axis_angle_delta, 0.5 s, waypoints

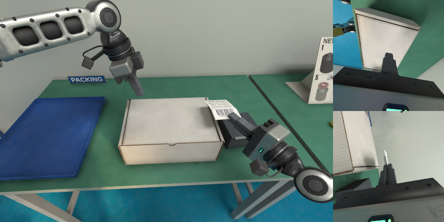R 411 -214 190, 89 46 1, -1 -1 100, 0. L 512 51 220, 0 -26 -97, 100 -2 0, 0. Base. Head -4 44. Camera 122 -6 510, 72 -5 -69, -7 -100 0

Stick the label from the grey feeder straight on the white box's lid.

right position: 0.9 12.3 -1.3; rotation: -0.30 -0.04 -0.95 2.1; gripper: 0.0
left position: 0.0 0.0 0.0
base: 0.0 0.0 0.0
